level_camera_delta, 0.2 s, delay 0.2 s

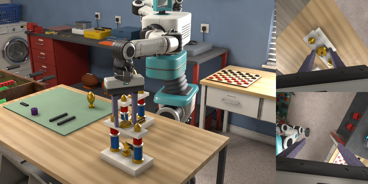R 275 413 2231, 0 100 0, 40 0 92, 128. L -51 482 976, 0 100 0, -95 0 -30, 54. Base. Camera 1506, 0 35 94, 100 1 0

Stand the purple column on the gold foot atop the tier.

R500500500 L498465502500500500492
